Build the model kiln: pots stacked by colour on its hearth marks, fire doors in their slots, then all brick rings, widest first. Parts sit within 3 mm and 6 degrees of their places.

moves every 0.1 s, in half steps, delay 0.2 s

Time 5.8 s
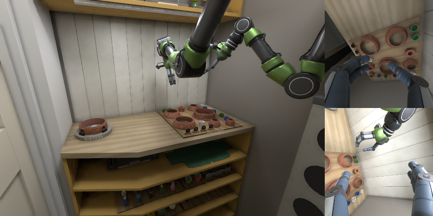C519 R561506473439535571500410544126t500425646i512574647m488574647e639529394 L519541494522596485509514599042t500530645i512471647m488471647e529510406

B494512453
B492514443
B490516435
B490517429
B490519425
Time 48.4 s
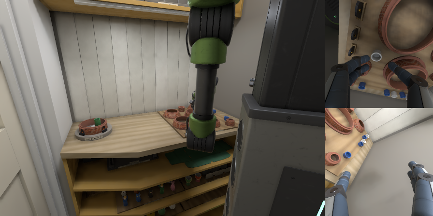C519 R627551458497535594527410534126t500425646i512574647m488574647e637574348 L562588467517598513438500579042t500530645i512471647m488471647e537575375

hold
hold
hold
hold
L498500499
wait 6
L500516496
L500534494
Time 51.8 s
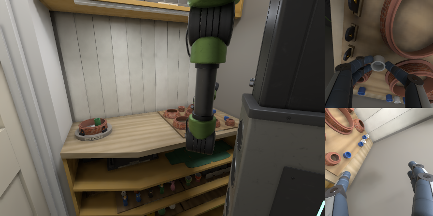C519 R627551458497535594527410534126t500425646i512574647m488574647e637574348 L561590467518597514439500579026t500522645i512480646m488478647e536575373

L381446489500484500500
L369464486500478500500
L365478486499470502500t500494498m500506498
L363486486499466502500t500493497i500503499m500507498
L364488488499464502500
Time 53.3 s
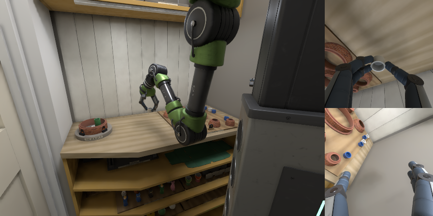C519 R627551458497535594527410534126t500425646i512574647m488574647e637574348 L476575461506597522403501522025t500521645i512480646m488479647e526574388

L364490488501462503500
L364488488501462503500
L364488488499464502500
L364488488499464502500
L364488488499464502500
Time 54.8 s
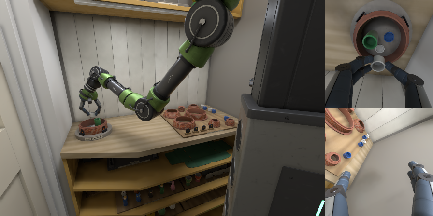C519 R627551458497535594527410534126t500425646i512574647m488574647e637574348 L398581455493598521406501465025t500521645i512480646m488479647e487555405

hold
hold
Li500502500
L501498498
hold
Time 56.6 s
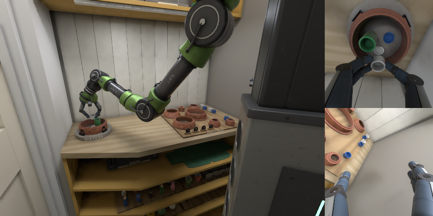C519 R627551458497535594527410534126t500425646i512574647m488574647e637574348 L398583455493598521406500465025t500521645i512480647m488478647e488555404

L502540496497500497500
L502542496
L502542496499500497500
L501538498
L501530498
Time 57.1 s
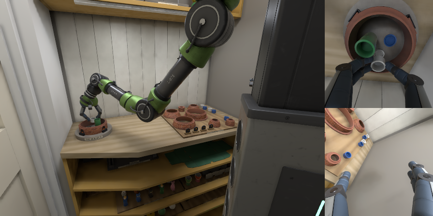C519 R627551458497535594527410534126t500425646i512574647m488574647e637574348 L398590455494598519406502465025t500521645i512480647m488478647e488556404

L501520498
L502512496
hold
hold
hold
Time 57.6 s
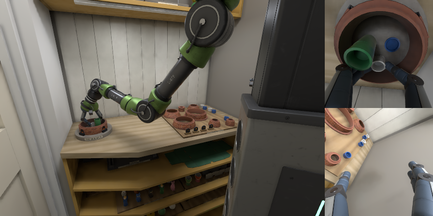C519 R627551458497535594527410534126t500425646i512574647m488574647e637574348 L398596455495598519406502465025t500521645i512480647m488478647e489557404

Lt500497499m500504499
Lt500499500i500501500m500501500
Lt500501500i500499500m500499500
Lt500502500i500498500m500498500
Lt500503500i500496500m500497500
Lt500504500i500495500m500496500
Li500495500
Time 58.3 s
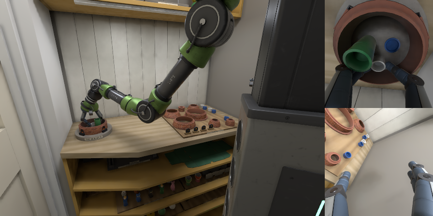C519 R627551458497535594527410534126t500425646i512574647m488574647e637574348 L398596455495598519406502465029t500523645i512478647m488477647e489557403

Lt500503500
hold
hold
L501492498
L501470498
L503442499501500503500
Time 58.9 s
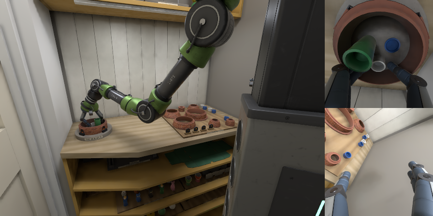C519 R627551458497535594527410534126t500425646i512574647m488574647e637574348 L398596455495598519406502465037t500528645i512473647m488473647e489557403

L506412500508500512500
L514392502518502525500
L535376510525504532500
L557372520533504536500
L585386536542502529500
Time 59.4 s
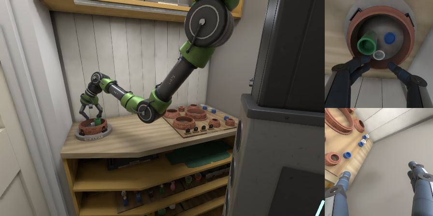C519 R627551458497535594527410534126t500425646i512574647m488574647e637574348 L399581456486596525406496465038t500528645i512473647m488473647e492559402

L606408547552498520500
L624438557564492503500
L632462562573486487500
L636486564575480466500
L634500563576474449500
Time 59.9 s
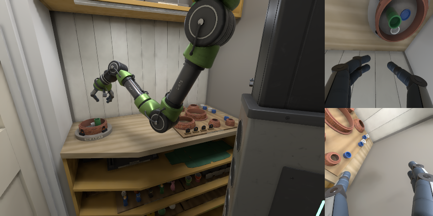C519 R627551458497535594527410534126t500425646i512574647m488574647e637574348 L419560466471577557408495461038t500528645i512473647m488473647e508568396

L634512563568468436500
L633520565562464426500
L634524567549462419500
L636526568539462417500
L638524569530462417500
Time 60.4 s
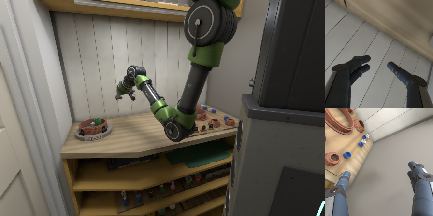C519 R627551458497535594527410534126t500425646i512574647m488574647e637574348 L452561483480547586434558453038t500528645i512473647m488473647e521573389

L640524570522460418500
L640524570516460422500
L640524570511460427500
L640524570509460432500
L640524570508460434500
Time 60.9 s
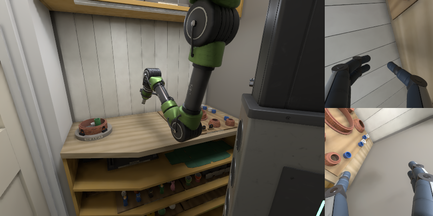C519 R627551458498535594527410534126t500425646i512574647m488574647e637574348 L479565497480543588488588454038t500528645i512473647m488473647e526573392

L641522572510458435500
L641522572513456434500
L641522572514452430500
L642522571516450426500
L640520570516448422500
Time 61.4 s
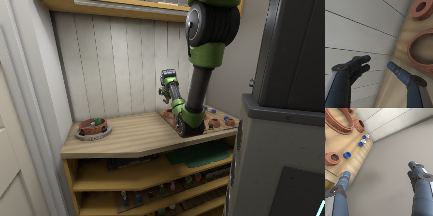C519 R627551458498535594527410534126t500425646i512574647m488574647e637574348 L508570512474547584545583467038t500528645i512473647m488473647e531572398

L636520568513448417500
L630520568509448412500
L626518566505450411500
L623516565497450410500
L620514566488452410500
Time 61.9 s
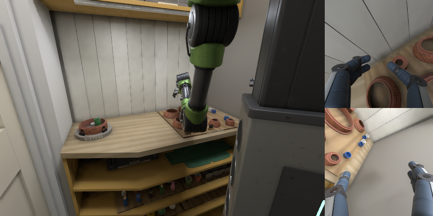C519 R627551458497535594527410534126t500425646i512574647m488574647e637574348 L540576529473558576593537505038t500528645i512473647m488473647e537569405

L621514568477458415500
L626516571469464420500
L632518573463474434500
L631520575457482452500
L619526568453492472500
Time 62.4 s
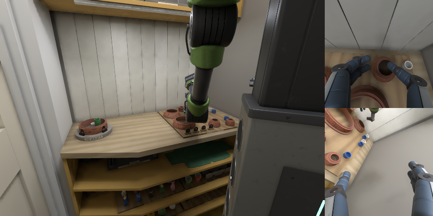C519 R627551458497535594527410534126t500425646i512574647m488574647e637574348 L565580542492580560593485533038t500528645i512473647m488473647e543561422

L598530556455500488500
L565532536462502497500
L535528519471502503500
L511516505481502503500
L503506499
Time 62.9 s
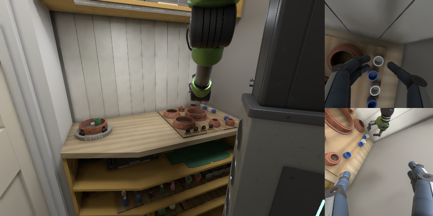C519 R627551458497535594527410534126t500425646i512574647m488574647e637574348 L587587553503595531589483543038t500528645i512473647m488473647e552540445

hold
hold
hold
Lt500502500i500498500m500498500
hold
Lt500502500
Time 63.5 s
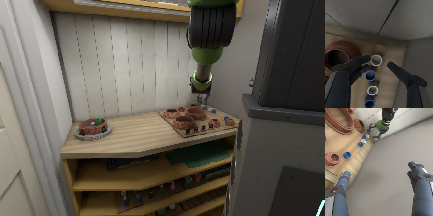C519 R627551458497535594527410534126t500425646i512574647m488574647e637574348 L588589554502597526589487543040t500529645i512472647m488472647e552537447

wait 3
L499514497
L499530497
L499540497
L499538497
L499532497
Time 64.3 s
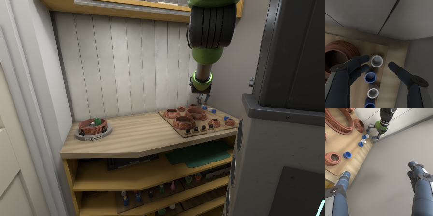C519 R627551458497535594527410534126t500425646i512574647m488574647e637574348 L587594554502597526589487543042t500530645i512471647m488471647e552536447

L500524496
hold
hold
hold
hold
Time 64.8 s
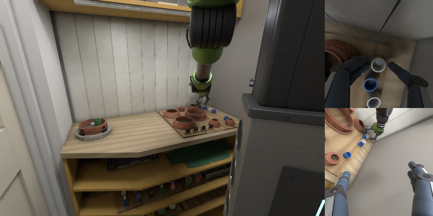C519 R627551458497535594527410534126t500425646i512574647m488574647e637574348 L587599554502597526589487543042t500530645i512471647m488471647e552536448

Lt500492500i500509500m500506500
Lt500490500i500510500
Lt500495500i500505500
Lt500495500i500505500m500506500
Lt500499499i500502499m500502499
Lt500495499i500505499m500503499
Lt500493498i500506498m500505498
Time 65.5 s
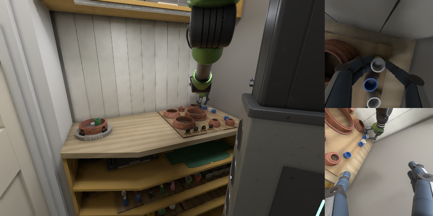C519 R627551458497535594527410534126t500425646i512574647m488574647e637574348 L587599554502597526589487543028t500523646i512479647m488477647e552536448

Li500505498
L499490497i500505498
L499478497
L490456492
L477434484i500505499
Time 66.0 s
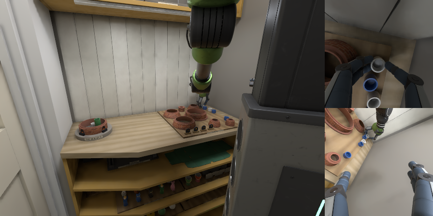C519 R627551458497535594527410534126t500425646i512574647m488574647e637574348 L587598554502597526589487543026t500522645i512479646m488477647e552536447

L448426469
L419436455500498500500
L396458443500496500500
L385474438500494500500
L382486435500492500500
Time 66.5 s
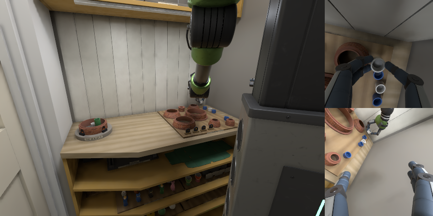C519 R627551458497535594527410534126t500425646i512574647m488574647e637574348 L578586549502596526589486544026t500521645i512479647m488477647e546546440

L380490434499492502500
L380492434499490502500
L380490434499490502500
L382490435498490499500
L382490435498490499500
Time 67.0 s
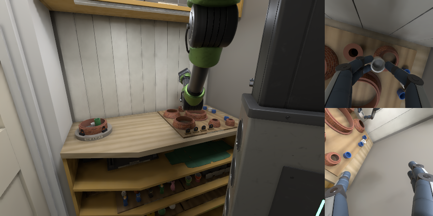C519 R627551458497535594527410534126t500425646i512574647m488574647e637574348 L552583535500596527586486549026t500521645i512479647m488477647e535558428

L381490437500488500500
L382490435499488502500
L382490435499488502500
L382490435499490502500
L382490435500490500500
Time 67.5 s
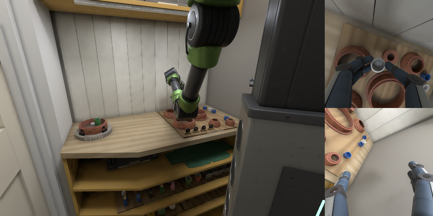C519 R627551458497535594527410534126t500425646i512574647m488574647e637574348 L525581522498596526582486556026t500521645i512479647m488477647e526563418

L382490435500490500500
L382490435498488499500
L382490435497488501500
L381490437499488502500
L382490435499490502500
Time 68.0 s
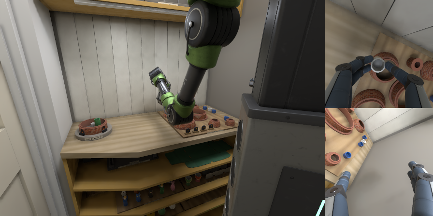C519 R627551458497535594527410534126t500425646i512574647m488574647e637574348 L497579507496597526576486563026t500521645i512479647m488477647e518565411

L382490435500490500500
L382490435500490500500
L382490435499488502500
L382490435499488502500
L382488435499488502500
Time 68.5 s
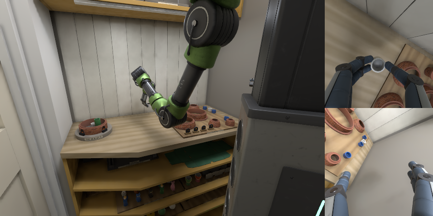C519 R627551458497535594527410534126t500425646i512574647m488574647e637574348 L473578494495596526572486568026t500521645i512479647m488477647e509565406

L382490435500490500500
L382490435500490500500
L382490435500490500500
L382490435499488502500
L382488435499488502500
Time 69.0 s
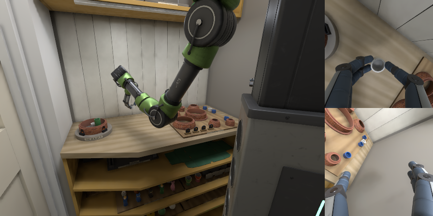C519 R627551458497535594527410534126t500425646i512574647m488574647e637574348 L447576481493597525566486574026t500521645i512479647m488477647e498562403

L382488435499490502500
L382488435500492500500
L382492435500492500500
L382494435
L391506439499496502500
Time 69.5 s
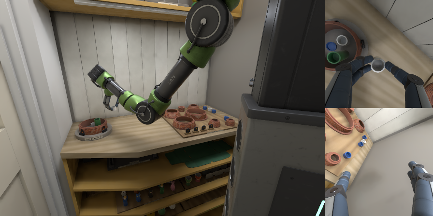C519 R627551458497535594527410534126t500425646i512574647m488574647e637574348 L421574467491597524560486579026t500521645i512479647m488477647e484554400

L408524446
L432536460
L461538475
L481528488
L496516494
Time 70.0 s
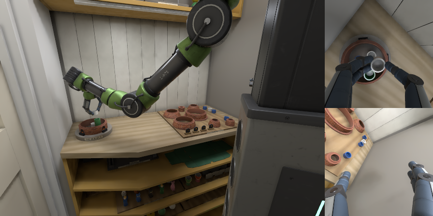C519 R627551458497535594527410534126t500425646i512574647m488574647e637574348 L400578456490597524559486580026t500521645i512479647m488477647e473547397

hold
hold
hold
hold
L503498499
hold
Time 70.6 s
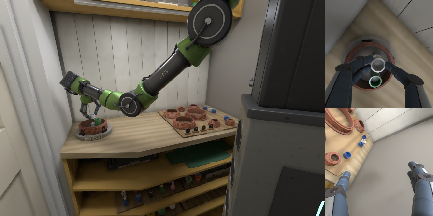C519 R627551458497535594527410534126t500425646i512574647m488574647e637574348 L398581455489597524558487580026t500521645i512479647m488477647e473547397

hold
hold
L503514499
L504530502497498501500
L504542502
L502538501
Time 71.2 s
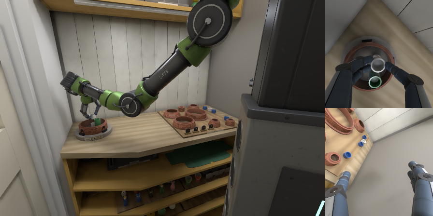C519 R627551458497535594527410534126t500425646i512574647m488574647e637574348 L399584456489597523558487580026t500521645i512479647m488477647e473547397

L501530498
L502520496
L502510496
hold
L501500498
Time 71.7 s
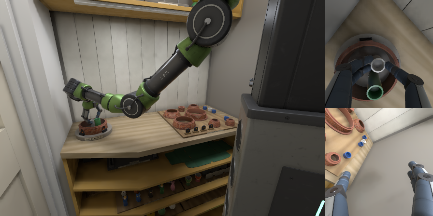C519 R627551458497535594527410534126t500425646i512574647m488574647e637574348 L399591456489597522558488581026t500521645i512479647m488477647e475548397

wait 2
Lt500497499i500503499m500502499
Lt500501500i500500501m500500501
Lt500502500i500498500m500498500
Lt500503500i500497500m500497500
Lt500504500i500496500m500496500
Li500496500
Lt500503500i500496500m500499500
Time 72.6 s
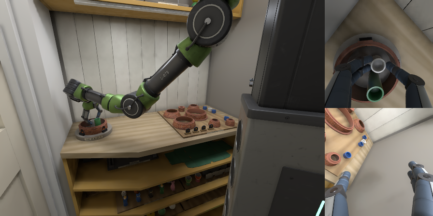C519 R627551458497535594527410534126t500425646i512574647m488574647e637574348 L399591456489597522558488581032t500525645i512477647m488474647e474548397

hold
L502486496
L501466498
L504440500
L514414504
L535402510
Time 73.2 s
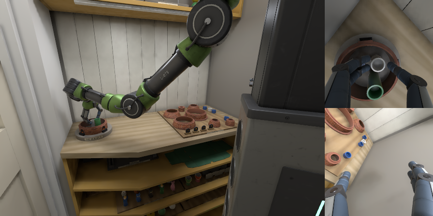C519 R627551458497535594527410534126t500425646i512574647m488574647e637574348 L399588456489597522558488581037t500528645i512473647m488473647e474548397

L565404521
L591424532498502499500
L611450540
L622474545497502497500
L626494547497502497500
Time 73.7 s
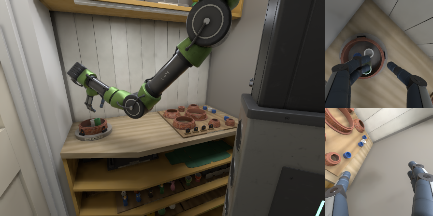C519 R627551458498535594527410534126t500425646i512574647m488574647e637574348 L410569461488597522558489581037t500528645i512473647m488473647e480551400

L626504547497502497500
L627510545497502497500
L627512545495502496500
L628514545495504496500
L628514547494504498500
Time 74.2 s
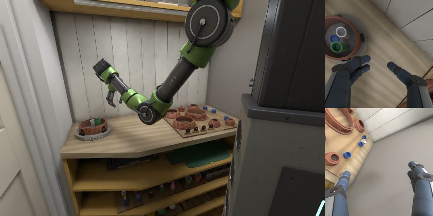C519 R627551458497535594527410534126t500425646i512574647m488574647e637574348 L440569472491598519559490580037t500528645i512473647m488473647e495560403

L626514547494504498500
L626514547
L626514547495502496500
L626514547495502496500
L626512547495504496500
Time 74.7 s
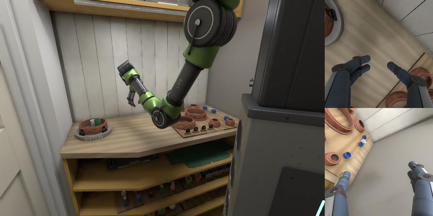C519 R627551458498535594527410534126t500425646i512574647m488574647e637574348 L465573482492598516561492579037t500528645i512473647m488473647e509565405

L627514545
L627514545496504498500
L628514547496504498500
L628512547494504498500
L628512547495502496500
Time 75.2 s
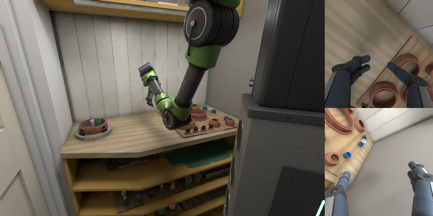C519 R627551458498535594527410534126t500425646i512574647m488574647e637574348 L492576492494599512562494578037t500528645i512473647m488473647e519567407

L626512547495502496500
L626514547497502497500
L626514547496504498500
L627514545496504498500
L627512545496504498500
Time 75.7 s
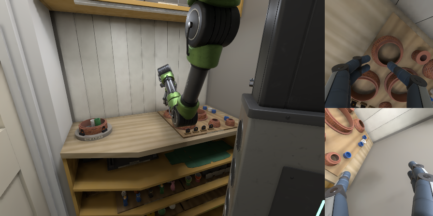C519 R627551458498535594527410534126t500425646i512574647m488574647e637574348 L520579503497600508564496577037t500528645i512473647m488473647e528566412

L626512547497502497500
L626512547497502497500
L628514547495502496500
L628514545
L627514545496502498500
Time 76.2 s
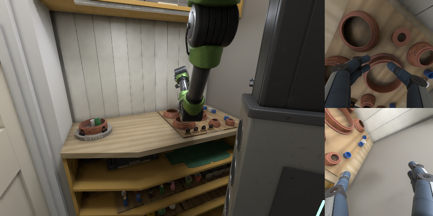C519 R627551458498535594527410534126t500425646i512574647m488574647e637574348 L547583513498600504565498576037t500528645i512473647m488473647e537563420

L627512545496504498500
L626512547
L626512547499502497500
L620512544
L611510540
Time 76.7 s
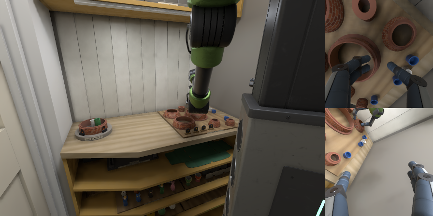C519 R627551458498535594527410534126t500425646i512574647m488574647e637574348 L575586524499600500567500574038t500528645i512473647m488473647e549554430

L591508532501500498500
L564506523
L538502512
L517500505
L506498500
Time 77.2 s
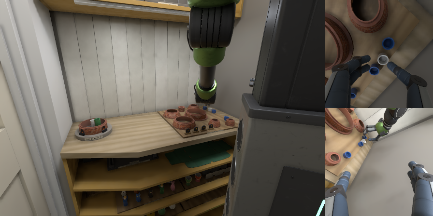C519 R627551458497535594527410534126t500425646i512574647m488574647e637574348 L596589532500600500567500574038t500528645i512473647m488473647e557546438

hold
hold
Lt500502500i500498500m500498500
hold
Lt500502500
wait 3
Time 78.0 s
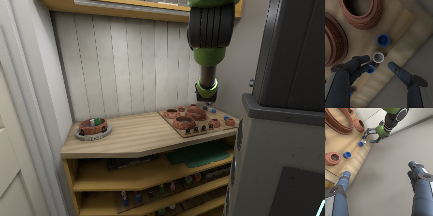C519 R627551458497535594527410534126t500425646i512574647m488574647e637574348 L597589532500600500567500574041t500530645i512471647m488471647e558546438

L500516500
L500532500499502502500
L498542499
L499540497
L499532497
L501524498
L501514498
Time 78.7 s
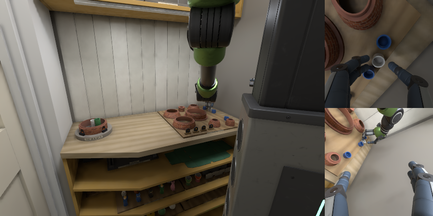C519 R627551458497535594527410534126t500425646i512574647m488574647e637574348 L597596533499600500567501574041t500530645i512471647m488471647e558546438

hold
hold
hold
Lt500496500i500505500m500504500
Lt500490500i500506500m500505500
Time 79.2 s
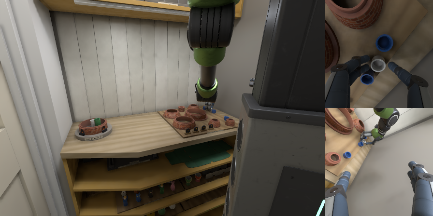C519 R627551458497535594527410534126t500425646i512574647m488574647e637574348 L597599533499600500568501574041t500530645i512471647m488471647e558546438

Lm500505500
Lt500495500i500506500m500505500
Lt500497500i500506500m500505500
Lt500499500i500501500m500501500
Lt500496499i500502499m500502499
Lt500492497i500503498m500504498
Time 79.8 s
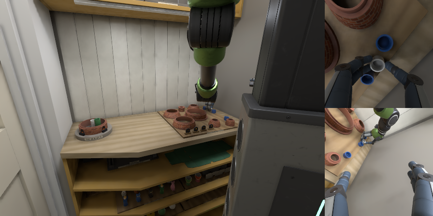C519 R627551458497535594527410534126t500425646i512574647m488574647e637574348 L597599533499600500567501574027t500522646i512478647m488477647e558546438

L499496497i500504498
L499484497t500493498i500505499m500505499
L497468497m500506499
L481442490i500506499
L458426482
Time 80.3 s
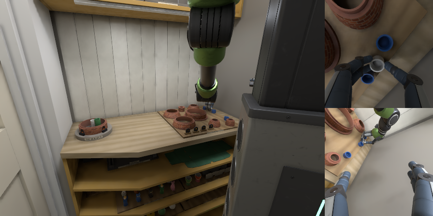C519 R627551458497535594527410534126t500425646i512574647m488574647e637574348 L597597533499600500568501574025t500520645i512478647m488477647e558546437

L424430468500498500500
L397448457
L378468451498496499500
L369482449500494500500
L370490447500492500500
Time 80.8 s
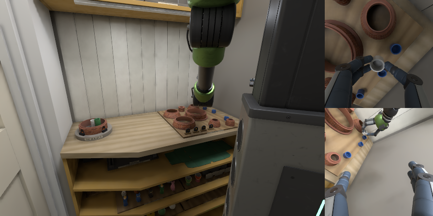C519 R627551458497535594527410534126t500425646i512574647m488574647e637574348 L581584526500600500567500575025t500520645i512478647m488477647e550553432

L368492447499492502500
L370492447497492501500
L370492447497492501500
L370492447497490501500
L368492447500490500500
